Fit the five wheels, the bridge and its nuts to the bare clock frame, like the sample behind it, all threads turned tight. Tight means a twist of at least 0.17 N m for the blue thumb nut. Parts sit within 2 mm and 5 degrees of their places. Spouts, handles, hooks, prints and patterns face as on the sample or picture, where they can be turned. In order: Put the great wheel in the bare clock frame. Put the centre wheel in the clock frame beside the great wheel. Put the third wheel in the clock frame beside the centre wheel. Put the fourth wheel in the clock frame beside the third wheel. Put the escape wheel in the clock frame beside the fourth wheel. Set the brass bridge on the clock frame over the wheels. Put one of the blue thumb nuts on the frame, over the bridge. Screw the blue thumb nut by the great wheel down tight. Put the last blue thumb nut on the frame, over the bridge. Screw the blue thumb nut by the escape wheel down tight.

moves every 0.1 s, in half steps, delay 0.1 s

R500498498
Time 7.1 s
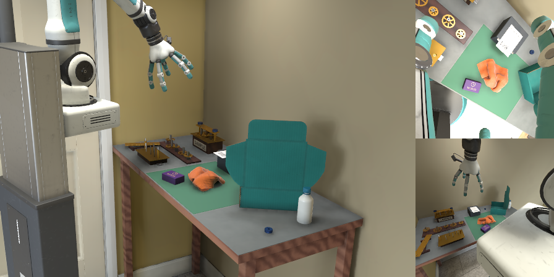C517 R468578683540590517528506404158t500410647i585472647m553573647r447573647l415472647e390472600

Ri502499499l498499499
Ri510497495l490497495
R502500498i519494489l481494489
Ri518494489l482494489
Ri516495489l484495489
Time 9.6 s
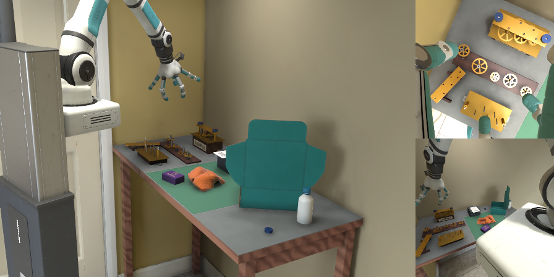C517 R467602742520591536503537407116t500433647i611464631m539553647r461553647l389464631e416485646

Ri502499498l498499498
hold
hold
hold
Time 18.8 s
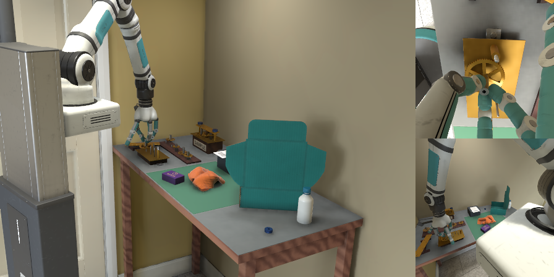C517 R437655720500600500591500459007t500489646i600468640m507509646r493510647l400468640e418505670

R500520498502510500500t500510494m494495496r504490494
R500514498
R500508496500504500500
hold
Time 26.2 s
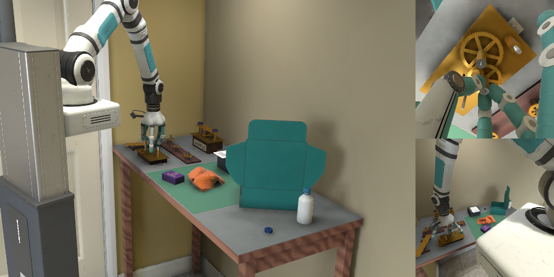C517 R445658718500600500595500530007t500489646i591470644m506509647r493509647l409470644e424508670

R500502498500502500500
hold
hold
Rt500505498m497497498r502496498
R500498498500498500500t500500499m500499500r500499500
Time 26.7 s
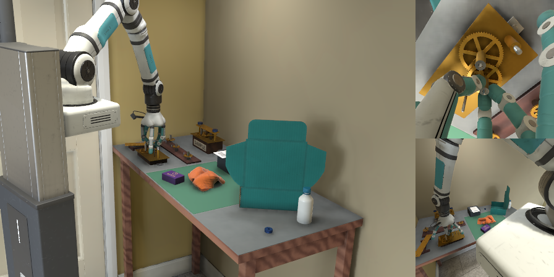C517 R445658718500600500596500529007t500488647i591470644m506509647r493509647l409470644e424508670

Rt500499500m500501500r500501500
R500500498500500500500m500501500r500501500
Rt500499500m500501500
R500496496m501501500r499501500
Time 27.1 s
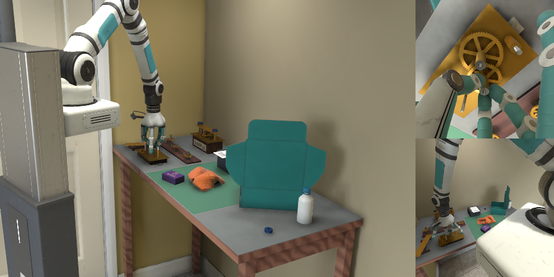C517 R445658718500600500596500530010t500487647i591470644m507510647r492511647l409470644e424508670

R500482496t500495499i501500499m503504499r497504499l499500499
R500468500t500492499i511496493m505507499r495506499l489496493
R504466510500494500500t500493500i515495490m505507500r496506500l487496492
R508474524500486500500l487496492
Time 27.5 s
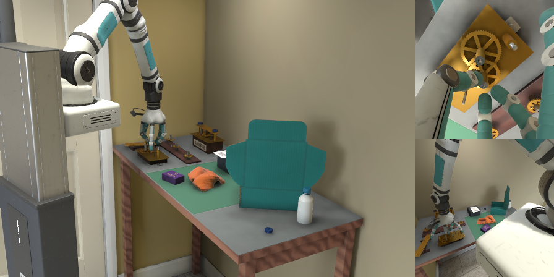C517 R445653719500600500595500531023t500480646i600468639m511515646r489515646l401468640e423505668

R515486552500474500500i511496491l488496491
R521496576500462500500i508497493r499501500l491497493
R524498592500452500500i506498495
R526498599502448500500l497499497
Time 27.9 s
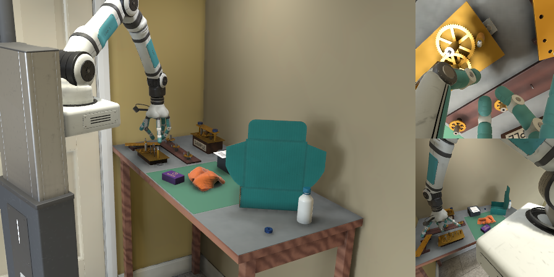C517 R450652735500600499583500555027t500478646i611464631m513518647r487517647l390464632e423512673

R528498599502448500500i502499499l497499497
R528498599500448500500
R528498599502450500500
R526502595502452500500
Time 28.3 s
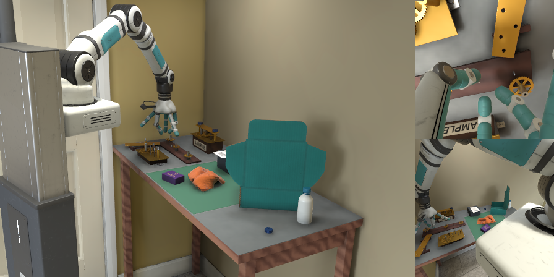C517 R456652757499600499556501583028t500478646i613463629m513518647r487518647l389464631e425528682

R521510576502460500500
R515520556502470498500
R509522532502484498500
R504522512502494500500
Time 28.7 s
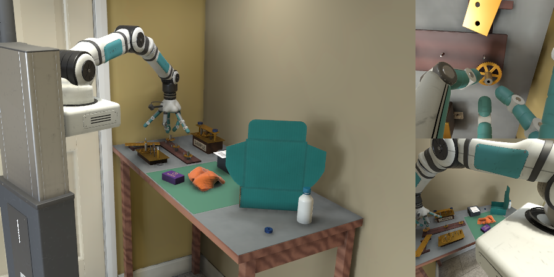C517 R459656771500600499535501594028t500478646i613463629m513518647r487518647l389464631e426546687

R502512500
hold
hold
hold
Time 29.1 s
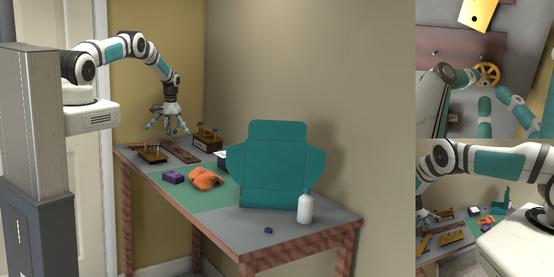C517 R460658771500600500535500594028t500478646i613463629m513518647r487518647l389464631e427548687

R498506498t500501500m498498499r501499500l498499498
R498514498t500505500m496495499r503496500
R500516498
R500514498t500505500m497496500r503496500
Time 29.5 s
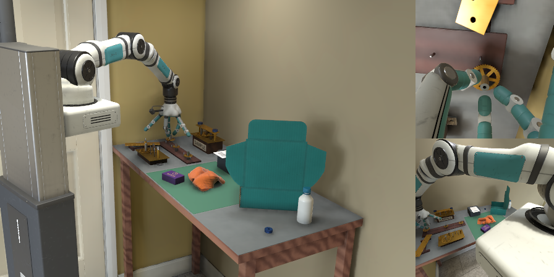C517 R460661771500600500535500594020t500482647i613463629m510514646r489515647l388464630e427550687

R500508496502498500500t500505500m497496500r503496500
R500500496t500505500m497496500r503496500
Rt500505500m497496500r503495500
Rt500505500m497496500r503495500
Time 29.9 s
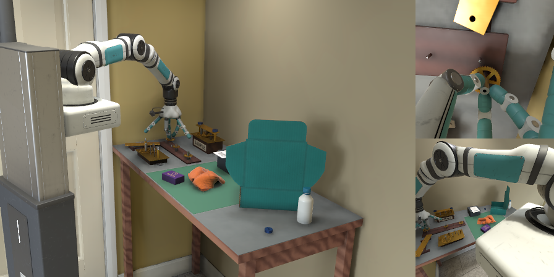C517 R460662771500600501534500594010t500487647i613463629m508511647r492511647l387463629e427550687

Rt500500499m500500499r504495500
R500496496t500504497i499501501m498497497r503497497
R500478496t500508495i497501503m496494496r504495495l503501502
R498456496i494502505l507502506
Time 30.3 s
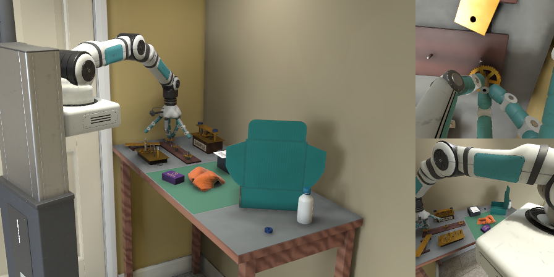C517 R460661771500600500534500594008t500488646i612464630m507510646r493509647l388464630e427549687

R496436484i494502505m496495497l508503507
R491432466i494502505l506502505
R485442442500498500500i494502505m496494496l504501503
R478460420498494500500i494502505m497494497
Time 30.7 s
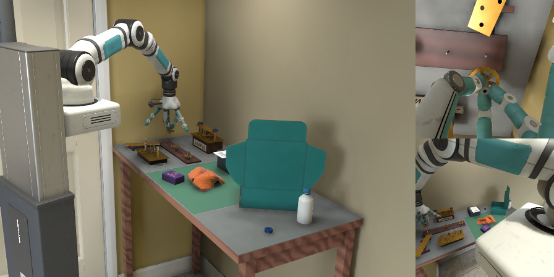C517 R458648764500600501533499594007t500489646i605466636m506510646r493509647l398467638e425531683

R474474401498494500500i494502504l502501501
R470486391500494500500t500508496m497493496r505495496
R468494387500492500500t500509495m496492495r506494495l501501501
R468498385498492500500i496501502m495492495l504501503
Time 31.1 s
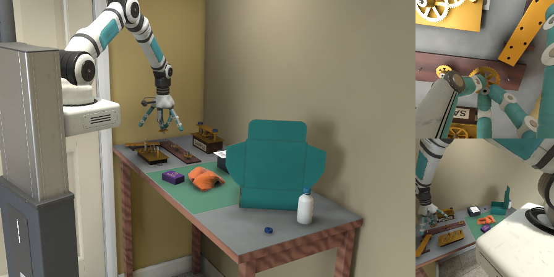C517 R451645742500600501528499596007t500489646i598468640m507509646r493509646l400468640e423511673

R468500385498494500500i495502503r505494496
R468500387498494502500t500507497i494502503m497495497r503496498l501500500
R472498399498494502500
R476498416498494500500t500507496i496501502r504496497l497499498
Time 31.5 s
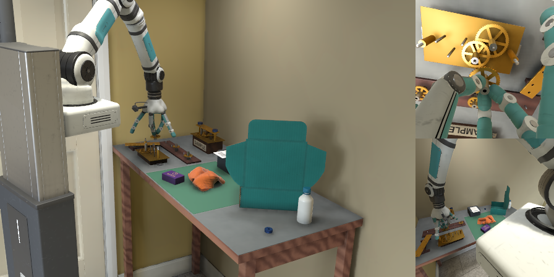C517 R445645719500600501523499597007t500489647i592470644m507510646r493509647l404469643e420500664

R483504440i496501502
R491510464
R496510484
hold
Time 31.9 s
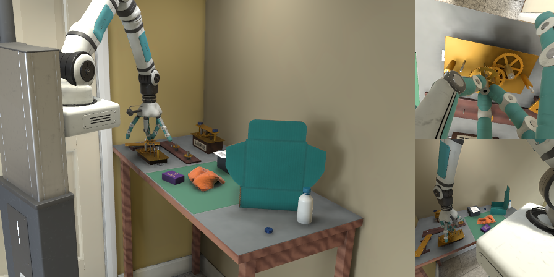C517 R442647710500600500522500598007t500489646i589471645m507510647r493509647l401468641e420497661

hold
hold
R502498500
R502500502
R500502500
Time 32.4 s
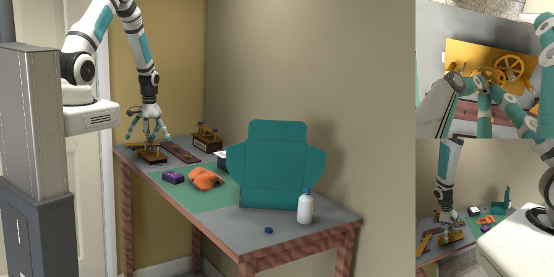C517 R442647711500600500522500598007t500489646i589471645m507510647r493509647l401468640e420498662

R500504498
R502504498
R502502500
R502504498
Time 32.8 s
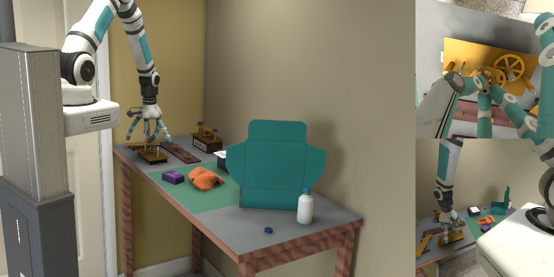C517 R442648711500600500522500598007t500489646i589471645m507510647r493509647l401468640e420498663

R500504496
R500502498
hold
hold
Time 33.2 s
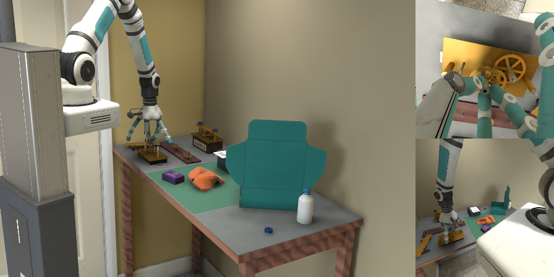C517 R442649711500600500522500598007t500489646i589471645m507510647r493509647l401468640e421499663

hold
R500508496502494500500m497493496r504497497
R500518496502490500500
R500524496500486500500
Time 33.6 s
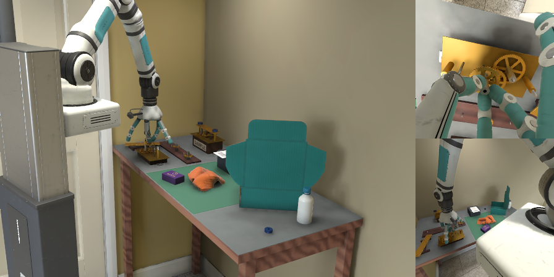C517 R442651711500600500519500598007t500489646i589471645m507510647r493510646l401468640e421500664

R500528498500484500500
R500526498500486500500
R500520496500488500500
R500512498500492500500
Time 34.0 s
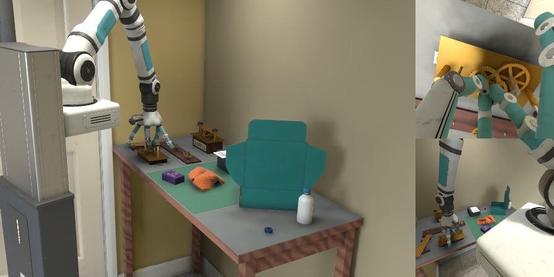C517 R443657711500600500509500600007t500489646i589471645m507509646r493510646l401468640e423504667

R500508498502496500500
hold
R500500498500498500500m496496497
Rt500507496m495495496r504496497
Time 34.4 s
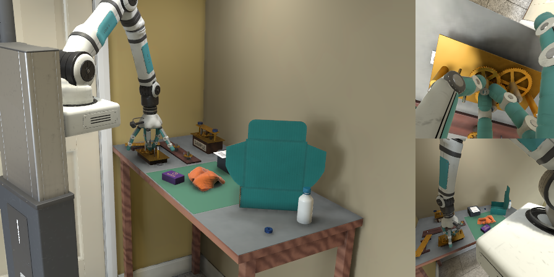C517 R443658711500600501506499600007t500489646i589471645m508508646r493510646l401468640e423505668

R500498498500500500500t500508496r505495497
Rt500506497m496496497r504496498
Rt500502499m499499499r501499499
Rt500499500m501500500r500501500
Rm500501500
Rt500499500m500501500r500501500
Rm501501500r499501500
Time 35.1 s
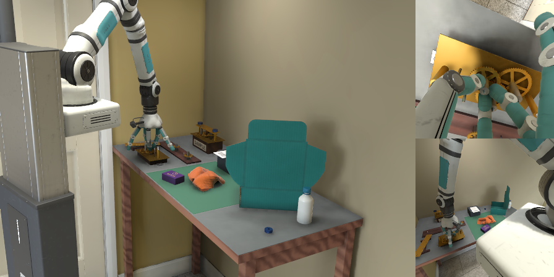C517 R443658711500600500505500600010t500487647i589471645m508509646r493510647l401468640e423505668

R500496496t500497500m502503500r498503500
R500482496t500493499i508498496m504506500r495507500l496499497
R504466498500502500500t500492500i513496492m504507500r495507500l494498496
R522466496500510500500i515495491l490497491
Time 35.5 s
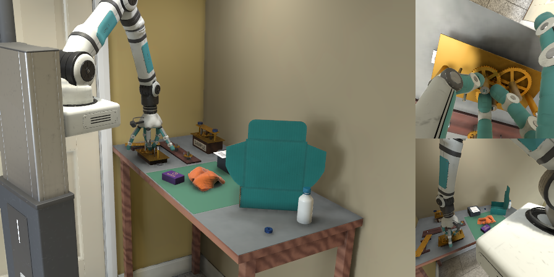C517 R443656711500600500505500600019t500482646i592470644m511513646r490514646l400467640e422503666

R544476495500522500500i514495490l491497493
R578490493500540500500i511496492l492497493
R604496492500554500500i508498493l495498495
R618498492500560500500l497499497
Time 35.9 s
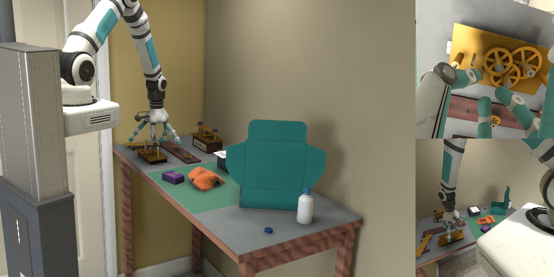C517 R455652710500600500528500596028t500478647i609464633m513517646r487518646l390464631e430504663

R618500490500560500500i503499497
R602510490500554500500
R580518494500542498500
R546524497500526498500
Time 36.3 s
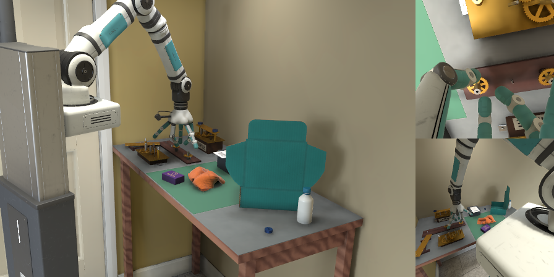C517 R479654709499600500565501576028t500478647i613463629m513517646r487518646l388463629e441511661

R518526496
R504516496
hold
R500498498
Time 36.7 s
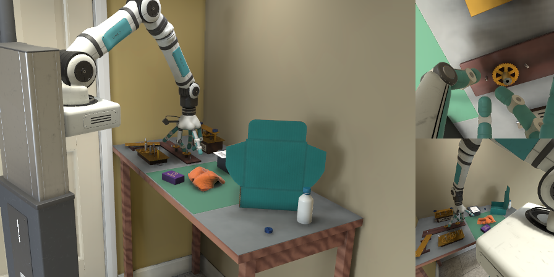C517 R483658708500600500570500571028t500478647i613463629m513517646r487518646l388463629e443514662

hold
R500498502
R494496518
R489492532500502500500
R489496532
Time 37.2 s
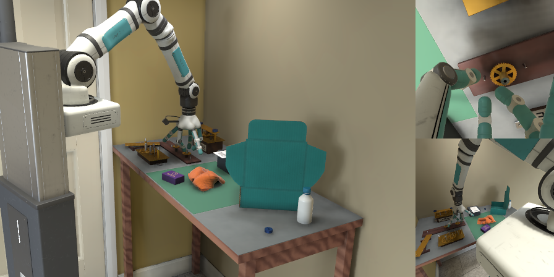C517 R483658711500600500570500571028t500478647i613463629m513517646r487518646l388463629e442515664

R494502524
R498504512502500500500
hold
hold
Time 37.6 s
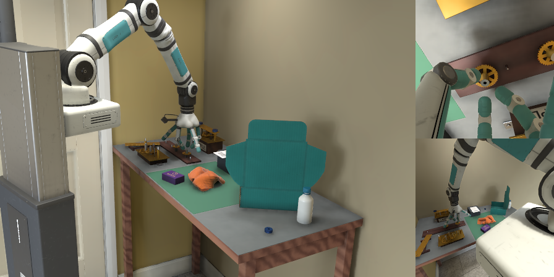C517 R482658716500600500571500570028t500478647i613463629m513517646r487518646l388463629e442516665

hold
R500506496t500504500m498498500r502497500
R500514496t500505500m497497500r503496500
R500518498t500505500m497497500
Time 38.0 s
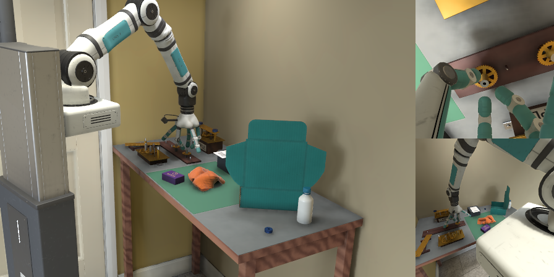C517 R481659716500600500571500571025t500480647i613463629m512517646r488517647l388463629e442517666

R500516498t500506500m497496500r503496500
R498510496t500505500m497496500r503496500
R500502496500498500500t500506500m497496500r503496500
R500498498t500506500m497496500r503496500
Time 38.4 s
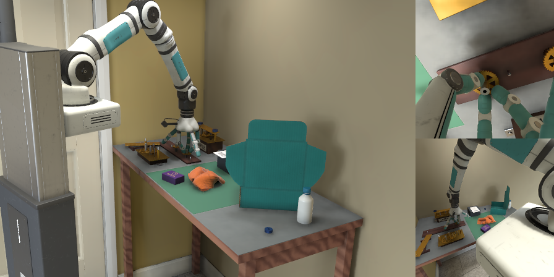C517 R481663716500600500571500571013t500487647i613463629m509512647r491513647l388463629e443519667

R500498498500500500500t500506500m497496500r503496500
Rt500502499m499499499r501498499
R500496498t500505496i498501502m497496497r503496497l502501502
R500480496t500509493i494502505m495493494r505493494l505502505
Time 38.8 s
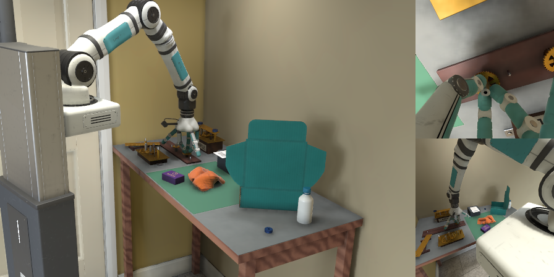C517 R482662716500600500571500571009t500489648i613463629m508511647r492511648l388463629e443519667

R498460496t500511493m495492494r506493494l506502505
R490440496500502500500t500510494i494502505l506502505
R476428494500504500500t500509495i494502505l506502505
R448438487500506500500i494502505m495493496r506494496l506502505
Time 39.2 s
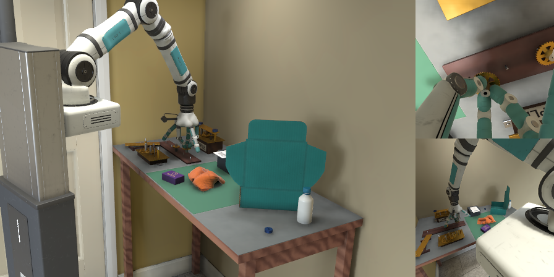C517 R480653716500600500571500570007t500491646i606465634m507510646r492510646l394466635e439510663

R422456481500510500500i494502504l506502504
R406476478500512500500i494502504l506502504
R402490476500512500500i494502504l505502503
R412498478500512502500i493502504r507494495l506502504
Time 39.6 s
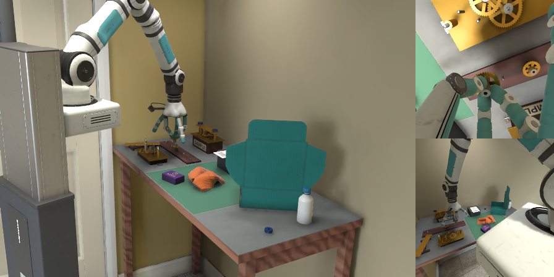C517 R463645712501600500576499565007t500491646i599468640m507511646r492510646l401468640e428500660

R430500483500510502500i493502504l506502503
R456506489
R478512492500502500500i495502502
R492508496m494493495l504501502
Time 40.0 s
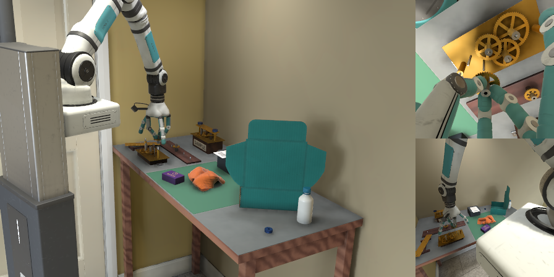C517 R450646709500600500580500560007t500491646i592470644m508510646r493510646l407470644e423498660

R498502496
hold
hold
R500500498
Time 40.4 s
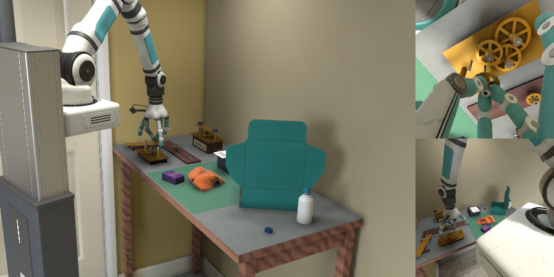C517 R449647709500600500580500560007t500491646i589471645m507511646r493510646l411471645e423498661

R500502498
R502502498
R502502496
R502504496
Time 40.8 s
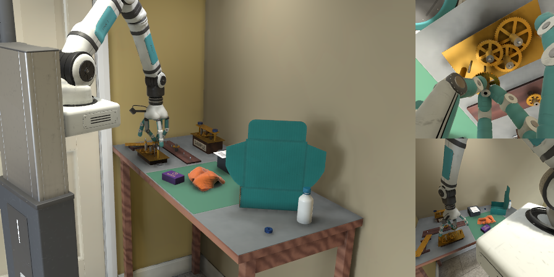C517 R449648709500600500580500560007t500491646i589471645m507511646r493510646l411471645e424499661

R502504498
R502504498
R500504498
hold
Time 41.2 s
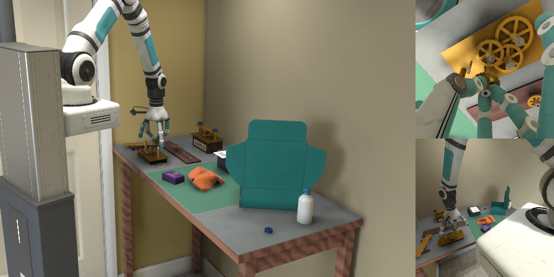C517 R449650709500600500580500560007t500491646i589471645m507511646r493510646l411471645e424500662

hold
hold
R500508496500494500500
R500518496500488500500
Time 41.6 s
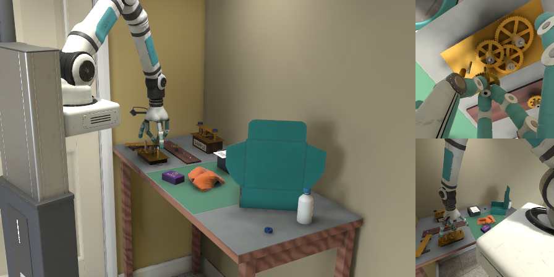C517 R449650709500600500579500561007t500491646i589471645m507511646r493510646l411471645e425500662

R500524496500484500500
R500526498500482500500
R500526498502484500500
R498522498502486500500
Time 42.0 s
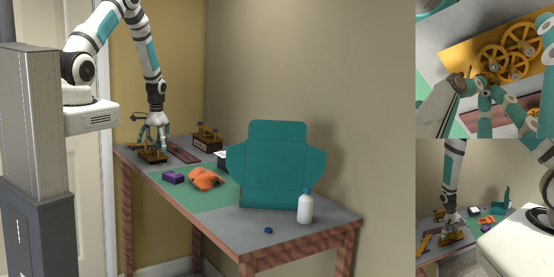C517 R449657709500600500571500571007t500491646i589471645m507511646r493510646l411471645e426504665

R500514496500490500500
R500506498500494500500
R500502498
hold
